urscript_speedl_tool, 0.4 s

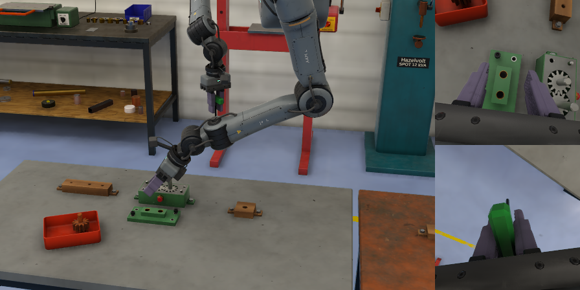R -10 749 1977, 0 100 0, -87 0 -50, 22. L -201 862 1613, -62 78 12, 20 0 98, 52. Base. Camera 971, 0 41 91, 100 0 0

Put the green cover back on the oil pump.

speedl(in_tool([0.000, 0.000, 0.000, 0.00, 0.00, 0.00]), a=5) # right
rq_move(254) # right
speedl(in_tool([-0.027, -0.005, 0.030, 0.00, 0.00, 0.00]), a=5) # left
rq_move(113) # left
set_base([0.000, 0.000, 0.000])
